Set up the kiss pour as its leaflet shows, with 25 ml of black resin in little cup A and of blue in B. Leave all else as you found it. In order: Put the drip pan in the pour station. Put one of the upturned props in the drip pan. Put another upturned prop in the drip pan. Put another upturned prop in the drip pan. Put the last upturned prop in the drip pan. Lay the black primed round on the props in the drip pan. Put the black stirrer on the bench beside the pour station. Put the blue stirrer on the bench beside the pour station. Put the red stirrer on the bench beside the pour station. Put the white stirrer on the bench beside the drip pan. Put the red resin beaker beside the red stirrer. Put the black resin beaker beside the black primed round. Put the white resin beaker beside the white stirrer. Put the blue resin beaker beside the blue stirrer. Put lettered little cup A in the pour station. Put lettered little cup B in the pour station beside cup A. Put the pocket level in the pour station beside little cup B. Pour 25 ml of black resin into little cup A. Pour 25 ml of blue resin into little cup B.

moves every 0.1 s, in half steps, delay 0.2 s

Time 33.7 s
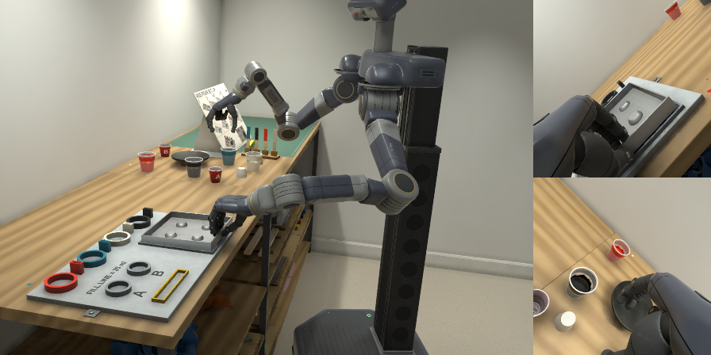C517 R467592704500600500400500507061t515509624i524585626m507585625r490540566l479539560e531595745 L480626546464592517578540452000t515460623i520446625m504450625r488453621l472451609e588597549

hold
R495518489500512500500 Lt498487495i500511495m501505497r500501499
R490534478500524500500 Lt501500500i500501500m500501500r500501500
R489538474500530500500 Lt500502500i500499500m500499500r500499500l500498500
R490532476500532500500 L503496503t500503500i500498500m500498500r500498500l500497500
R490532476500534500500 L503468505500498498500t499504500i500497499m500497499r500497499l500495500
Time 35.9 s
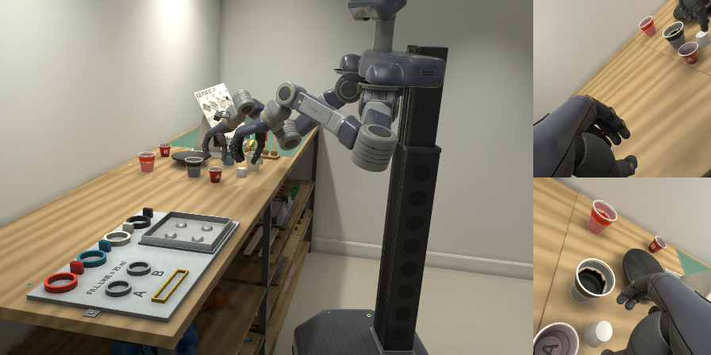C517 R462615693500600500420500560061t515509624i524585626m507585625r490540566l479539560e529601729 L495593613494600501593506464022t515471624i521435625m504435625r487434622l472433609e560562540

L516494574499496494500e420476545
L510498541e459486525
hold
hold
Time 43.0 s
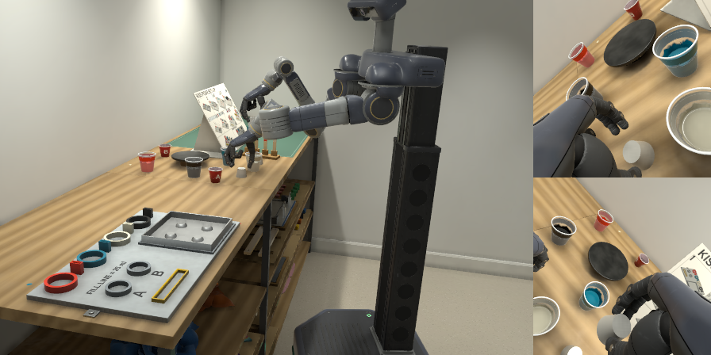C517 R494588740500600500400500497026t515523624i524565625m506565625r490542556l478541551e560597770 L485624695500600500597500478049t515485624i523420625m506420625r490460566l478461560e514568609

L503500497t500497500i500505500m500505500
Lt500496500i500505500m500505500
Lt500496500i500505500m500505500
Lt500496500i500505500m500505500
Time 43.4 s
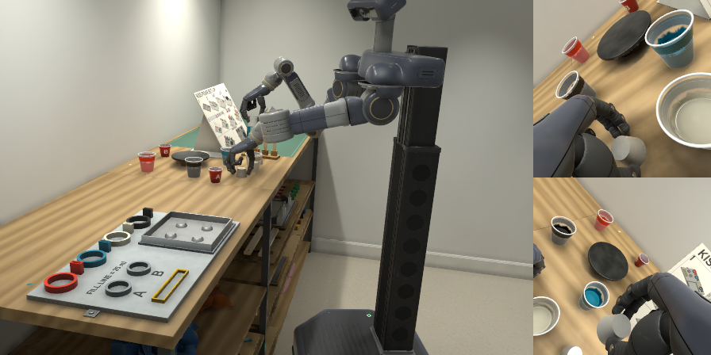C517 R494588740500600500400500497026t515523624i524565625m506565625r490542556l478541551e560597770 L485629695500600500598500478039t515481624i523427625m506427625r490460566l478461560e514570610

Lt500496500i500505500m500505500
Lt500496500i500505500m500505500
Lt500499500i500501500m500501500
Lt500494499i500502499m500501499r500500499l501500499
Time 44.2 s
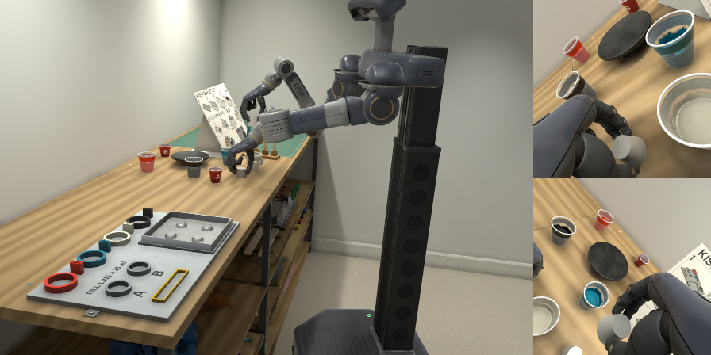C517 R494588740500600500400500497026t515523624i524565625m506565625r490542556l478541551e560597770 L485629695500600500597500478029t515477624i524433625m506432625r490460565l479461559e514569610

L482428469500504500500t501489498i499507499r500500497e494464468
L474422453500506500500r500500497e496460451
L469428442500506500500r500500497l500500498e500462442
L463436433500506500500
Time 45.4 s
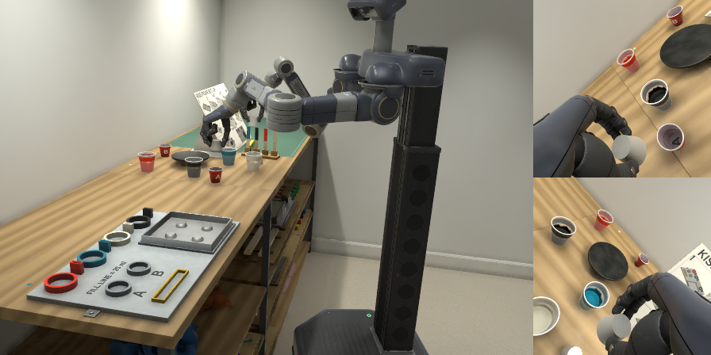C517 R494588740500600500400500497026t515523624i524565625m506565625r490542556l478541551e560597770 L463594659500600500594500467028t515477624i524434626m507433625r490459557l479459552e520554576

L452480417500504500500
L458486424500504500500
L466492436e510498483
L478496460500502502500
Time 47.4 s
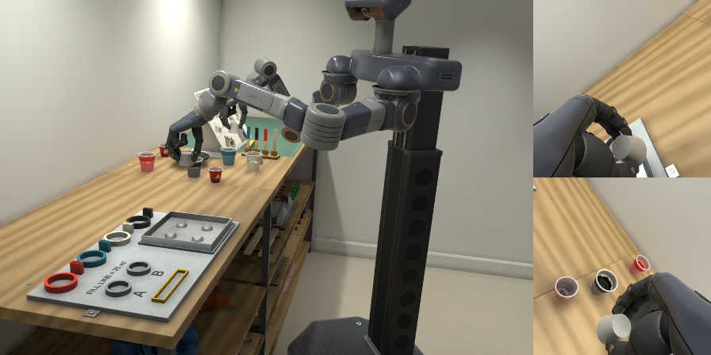C517 R477588700500600500402500478026t515523624i524565625m506565625r490542556l478541551e537597742 L451588587499600500598501480028t515477625i523434626m507434625r490458556l478458551e538554537

B517529547
B512521534
B506510516
B505506513
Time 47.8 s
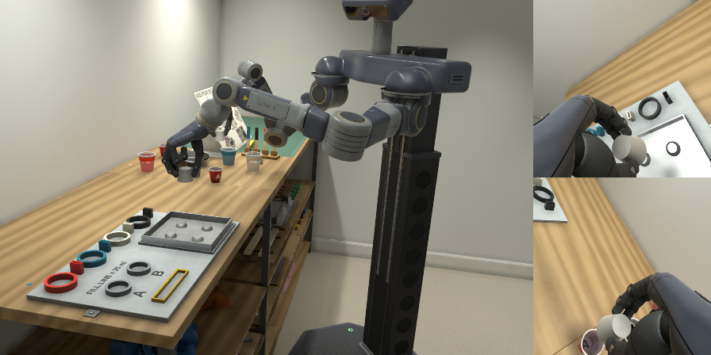C517 R465588666500600501407501464026t515523624i524565625m506565625r490542556l478541551e520597720 L455590550500600501600500494028t515477625i523434626m507434625r490458556l478458551e550555517

Lt502488497r500499500 B511512526
B518520543
B522526551
B521525548
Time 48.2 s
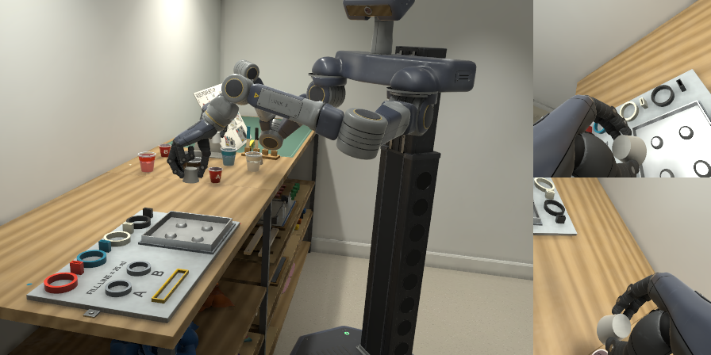C517 R461589653500600498410499457026t515523624i524565625m506565625r490542556l478541551e509597703 L461588536499600498600501503028t516477624i523434626m507434625r490457556l478458551e559554504

B516519535
B507508516
hold
R499500519498500500500
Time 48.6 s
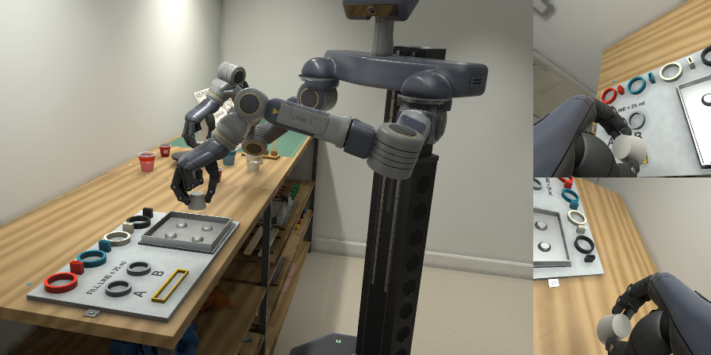C517 R456588622500600501415501447026t515523624i524565625m506565625r490542556l478541551e499597685 L469590506499600501599500514028t516477624i523434626m507434625r490457556l478458551e569555491

hold
hold
hold
R505498497
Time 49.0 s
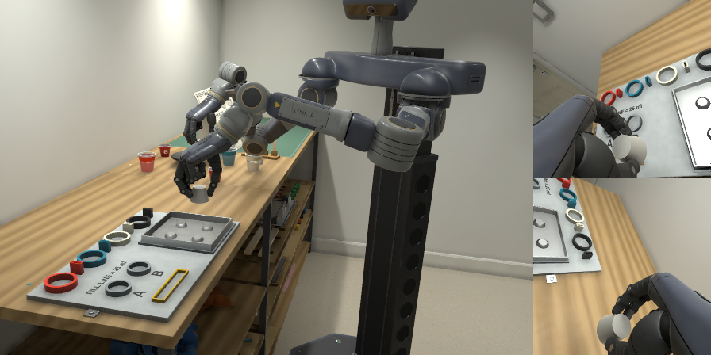C517 R456588626500600500415500447026t515523624i524565625m506565625r490542556l478541551e499597684 L469589511500600499599501513028t516477624i523434626m507434625r490457556l478458551e569554491

R505498505
hold
hold
R498500476500498500500e487486499 L492512516
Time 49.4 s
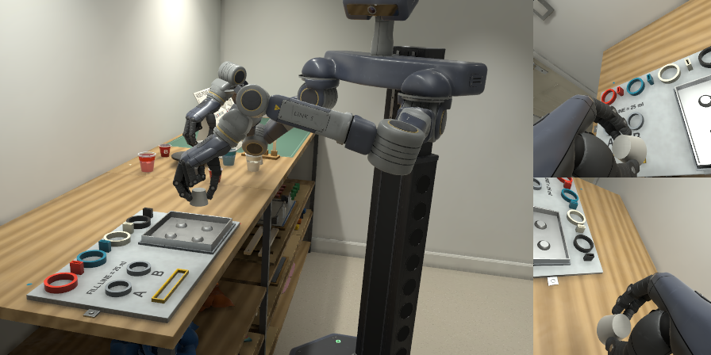C517 R457588625500600500415500447026t515523624i524565625m506565625r490542556l478541551e499597684 L469589510499600500599501513028t516477624i523434626m507434625r490457556l478458551e569554491

R493500448500496500500e472472497 L480526534
R488498429500492500500e462470479 L468534553500498500500
R485498417500488500500e455472460 L461536565
R484500411500486500500 L456536573498498500500
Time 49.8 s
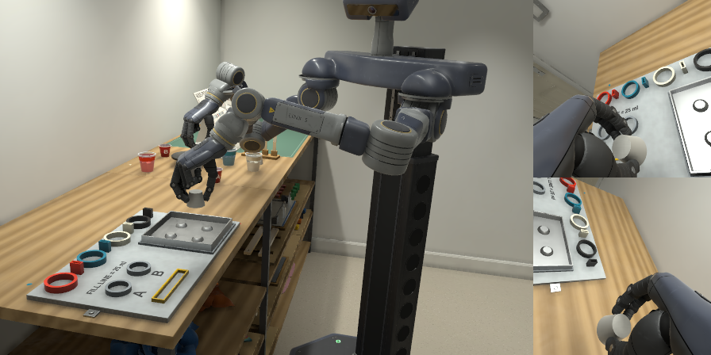C517 R455588616500600500417500444026t515523624i524565625m506565625r490542556l478541551e494592682 L465594517500600500599500514028t516477624i523434626m507434625r490457556l478458551e564556494

R486500411498488500500 L456536573
R489498424499492502500 L458538572498498500500
R494498442499494502500 L460544570e449514550
R499498469 L464552563500498500500e454512548
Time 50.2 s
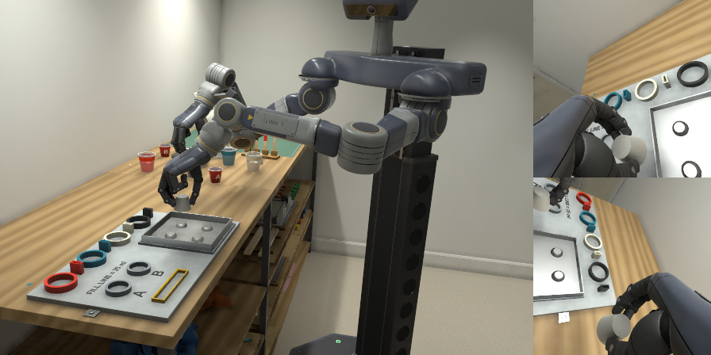C517 R451589599501600500422501438026t515523624i524565625m506565625r490542556l478541551e487588674 L455601531500600499599500515028t516477624i523434626m507434625r490457556l478458551e555558500

R502498491 L470558553500496500500
L482558535
L492550518
L499530504t500488497m499505498
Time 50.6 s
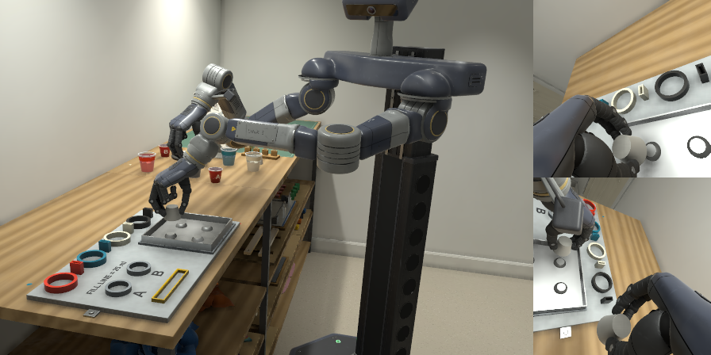C517 R450589593500600500423500436026t515523624i524565625m506565625r490542556l478541551e484587669 L448613544501600499599499517028t516477624i523434626m507434625r490457556l478458551e545561511

hold
hold
hold
hold
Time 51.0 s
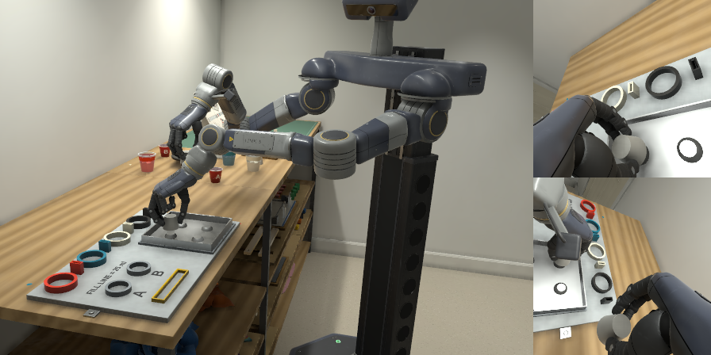C517 R450589593500600500423500436026t515523624i524565625m506565625r490542556l478541551e484587669 L447619545501600499599500517028t515477624i523434626m506434625r490457556l478458551e543565514

hold
hold
L502496500
hold
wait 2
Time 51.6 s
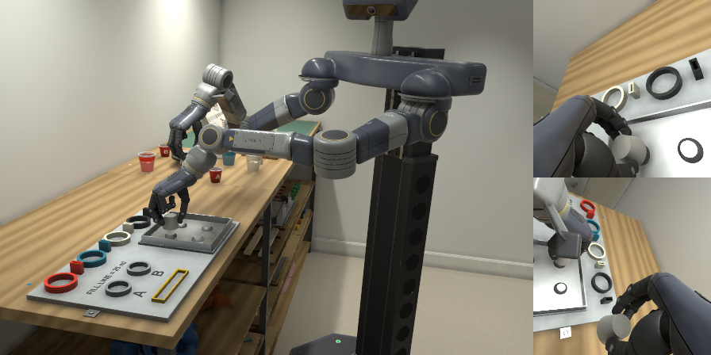C517 R450589593500600500423500436026t515523624i524565625m506565625r490542556l478541551e484587669 L447619545500600499599500517028t515477624i523434626m506434625r490457556l478458551e543565514

L506512499499500502500
L508524498497500505500
L506528499
L504524499
L502512501
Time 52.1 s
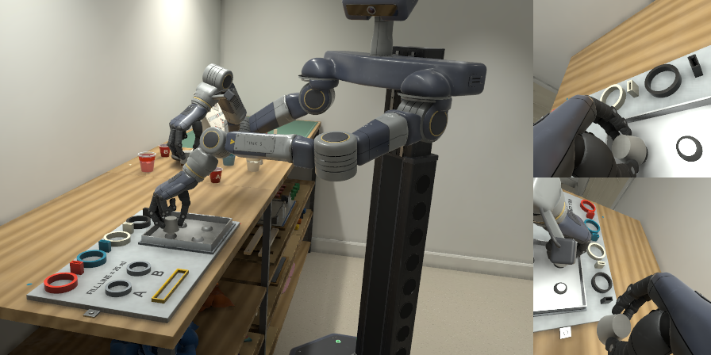C517 R450589593500600500423500436026t515523624i524565625m506565625r490542556l478541551e484587669 L447621545499600497599502517028t515476624i523434626m506434625r490457556l478458551e544566513

L502502501
hold
hold
Lt500494499i500503499m500503499
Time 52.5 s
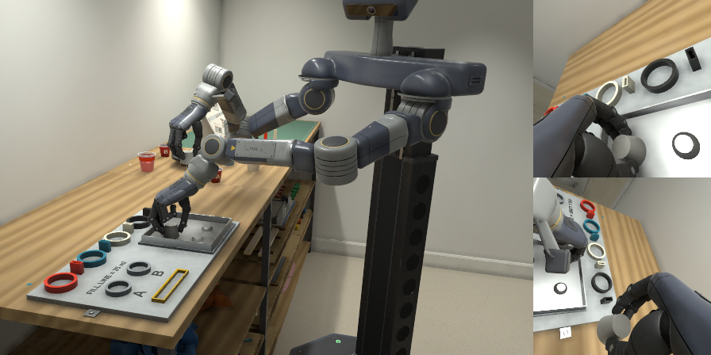C517 R450589593500600500423500436026t515523624i524565625m506565625r490542556l478541551e484587669 L447625545498600497598502517028t515476624i523434626m506434625r490457556l478458551e544568514

Lt500499500i500501500m500501500
Lt500502500i500498500m500498500
Lt500503500i500497500m500497500
Lt500503500i500496500m500496500
Lt500507500i500490500m500491500r500501502l500501501
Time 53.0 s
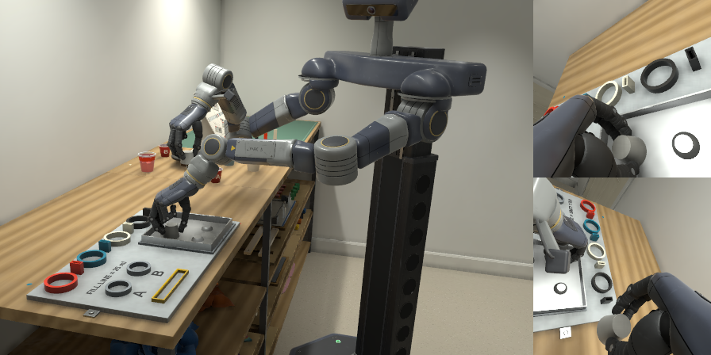C517 R450589593500600500423500436026t515523624i524565625m506565625r490542556l478541551e484587669 L447625545498600497598502517032t515479624i524432626m506432625r490457556l478458551e544568514

Lt500504500r500502504l501503503
Li500494500r500501503l501502505
Lr500501507
Ll500500502
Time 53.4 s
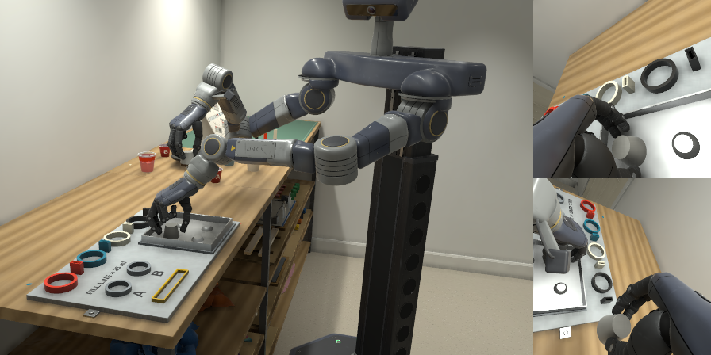C517 R450589593500600500423500436026t515523624i524565625m506565625r490542556l478541551e484587669 L447625545498600497598502517045t515484624i524423626m506424625r490459559l478460553e544568514

Ll500500502
Lr500500502
L504484499m501500500r500500502l500500502
L504456499e499472494
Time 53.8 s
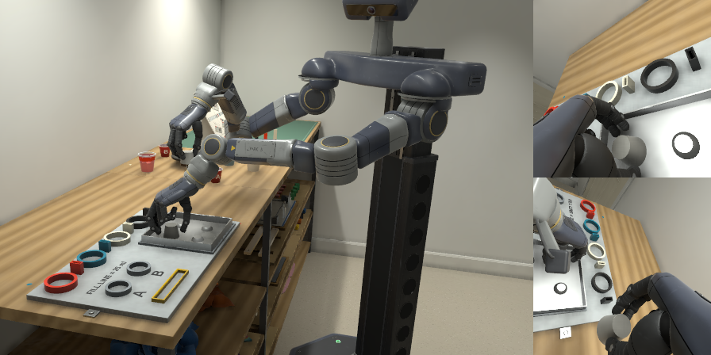C517 R450589593500600500423500436026t515523624i524565625m506565625r490542556l478541551e484587669 L447625545498600497598502517046t515484624i524422626m506423625r490459565l478461556e544568514

L515432492l500500502
L534422481502498500500
L554426470
L567436465502498500500
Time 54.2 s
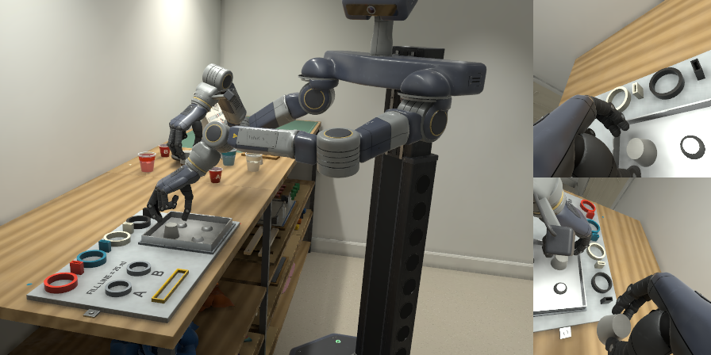C517 R450589594500600500423500436026t515523624i524565625m506565625r490542556l478541551e484587669 L450612543498600498598502518046t515484624i524422626m507423625r490459566l478461559e546562509

L576450458501496498500e557480447
L582458457e565482447
R505504488 L584462456501498498500e570482450
R511514468500498500500 L583468454501498498500
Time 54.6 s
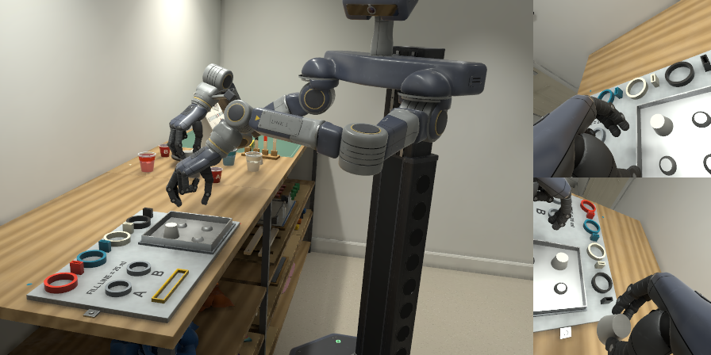C517 R450588593500600500423500436026t515523624i524565625m506565625r490542556l478541551e484587669 L466601534499600499598502520046t515484624i524422626m507423625r490459566l478461559e559557497

R517524446 L585472454502498500500
R521530429502496500500 L587476453502498500500
R525530418e487498448 L587480453501498498500e585496469
R526528413500496500500e488496445 L587484453501498498500e589496476
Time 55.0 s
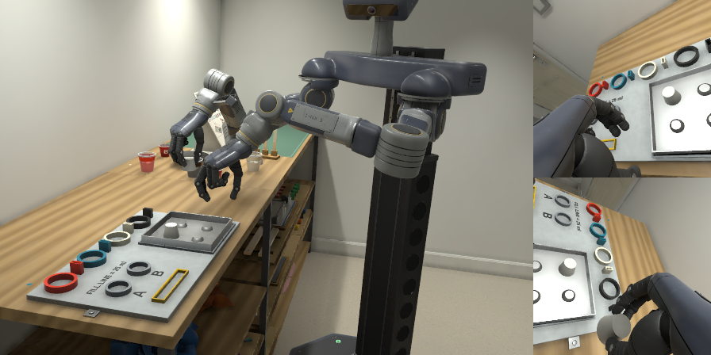C517 R453593583500600500424501435026t515523624i524565625m506565625r490542556l478541551e483588662 L484594524499600499598501521046t515484624i524422626m507423625r490459566l478461559e577556488

R526528413498496500500e492496442 L580488457e582502484
R526530413498494500500 L566492467501498498500e571506488
R526532415 L544496479
R524536416500494500500 L518498491
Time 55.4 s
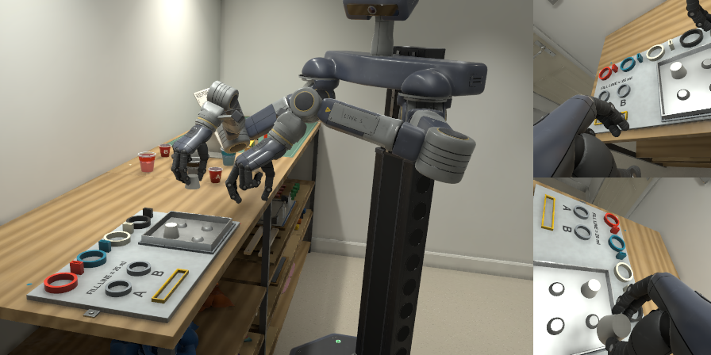C517 R459600563501600500426501432026t515523624i524565625m506565625r490542556l478541551e480587649 L501592515500600500597500523046t515484624i524422626m507423625r490459566l478461559e595556484

R521544420500494500500 L504500499500500500500
R519552429498494500500
R517556446
R513554470499496502500 L501498504
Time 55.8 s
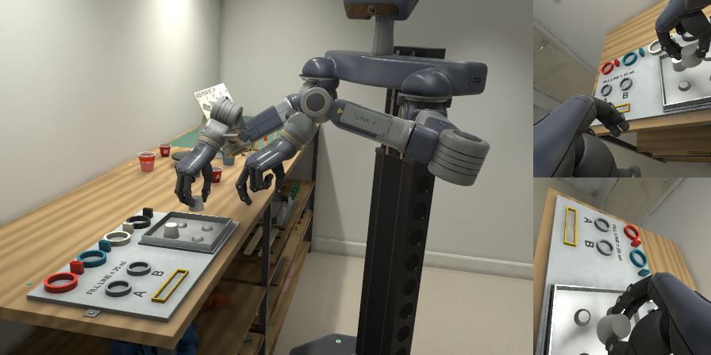C517 R463610545501600501429501429026t515523624i524565625m506565625r490542556l478541551e482588637 L503592514500600501597500523046t515484624i524422626m507423625r490459566l478461559e598557484

R507540488e508512498
R504518499
R499502502
hold
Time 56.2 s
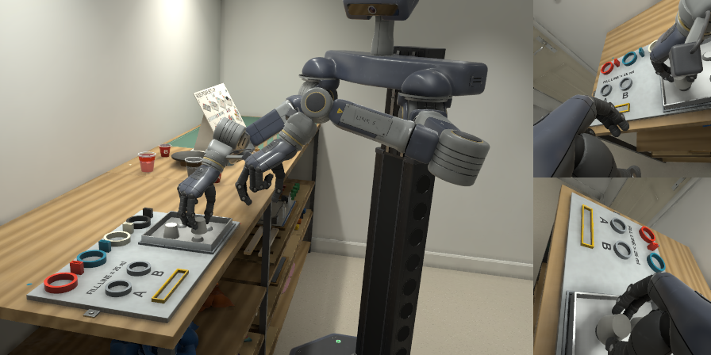C517 R465619540500600500431500428026t515523624i524565625m506565625r490542556l478541551e484591635 L503592514500600501597500523046t515484624i524422626m507423625r490459566l478461559e598557484

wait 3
R501498504 L501498504
hold
R501498504 L501500504
L501500504
hold
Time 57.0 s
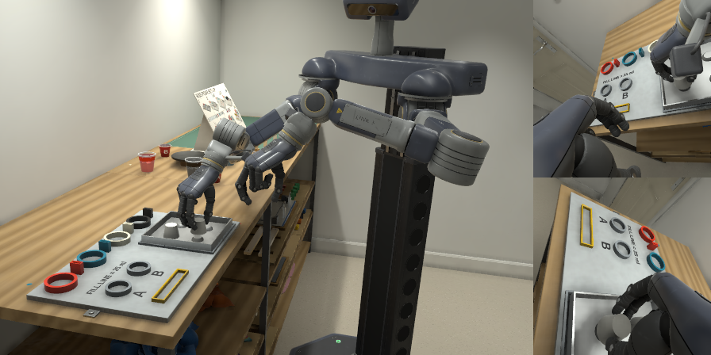C517 R465619541500600500431500428026t515523624i524565625m506565625r490542556l478541551e484591635 L503592514500600500597500523046t515484624i524422626m507423625r490459566l478461559e597557484

R500500502
R499510502
R498522500
R498526500
R500522502
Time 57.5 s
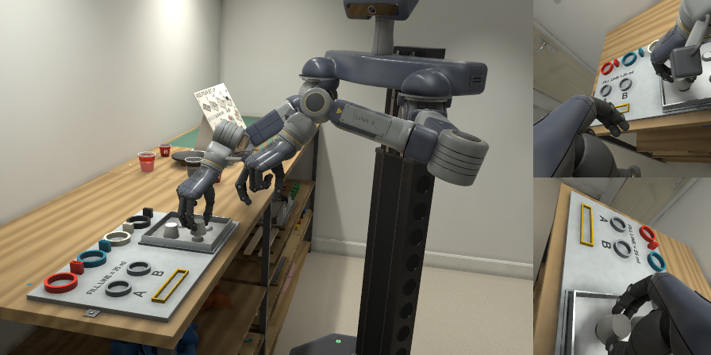C517 R464621540500600500431500428026t515523624i524565625m506565625r490542556l478541551e485592635 L503592514500600501597500523046t515484624i524422626m507423625r490459566l478461559e597557484

R500512502498500500500
hold
hold
hold
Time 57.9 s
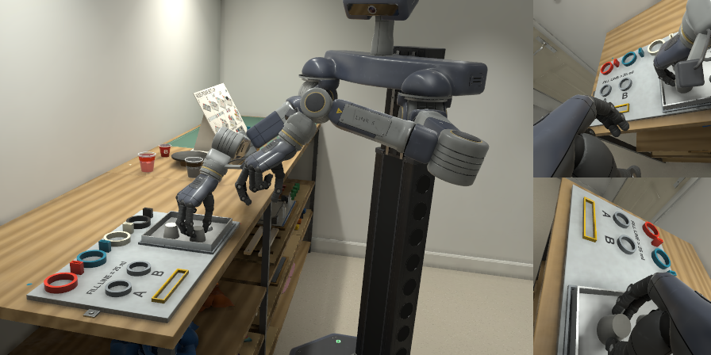C517 R464624540500600500431499428026t515523624i524565625m506565625r490542556l478541551e486594636 L503592514500600501597500523046t515484624i524422626m507423625r490459566l478461559e597557484

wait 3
R500500502
hold
hold
Rt501506499i499496499m500498499
Rt500500501i500499500m500499500
Rt500498500i500502500m500502500
Rt500498500i500503500m500503500
Rt500497499i500504500m500505500
Rt500493500i500511500m500510500r500499502l500499501
Rt500494500m500509500r501497503l500499504
